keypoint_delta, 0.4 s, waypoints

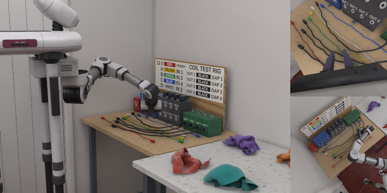R 30 524 2108, -2 76 64, 100 1 2, 26. Base. Camera 617, 0 19 98, 100 0 0

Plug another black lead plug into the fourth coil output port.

R413504555436501461425501502
